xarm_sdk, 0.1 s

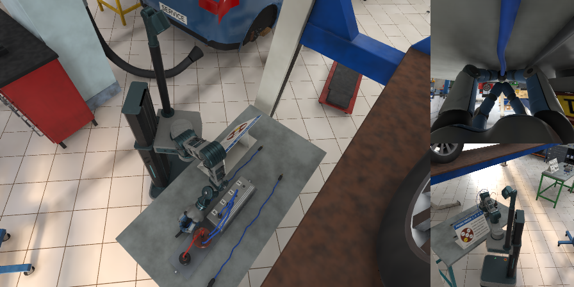R 135 -552 18, -50 -61 -62, 27 -78 56, 12, tips 0 -23 156, 22 0 156, 0 9 149, -9 0 149. Base. Camera 264 -809 1363, 1 52 -86, 100 6 4
arm.set_servo_cartesian([134.7, -551.6, 18.4, 137.8, 33.6, -7.7])
arm.set_gripper_position(66)
arm.move_thumb(0.0, -22.7, 155.8)
arm.move_index(22.3, 0.0, 156.2)
arm.move_middle(0.0, 8.7, 149.3)
arm.move_ring(-8.8, 0.0, 149.0)
base.move(0.0, 0.0, 0.0)

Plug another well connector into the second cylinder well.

arm.set_servo_cartesian([131.2, -552.8, 23.3, 137.8, 34.1, -7.7])
arm.set_gripper_position(0)
arm.move_thumb(0.0, 1.6, 142.2)
arm.move_index(-14.5, 0.0, 130.3)
arm.move_middle(0.0, -11.6, 134.1)
arm.move_ring(11.0, 0.0, 134.2)
base.move(0.1, 0.0, 0.0)
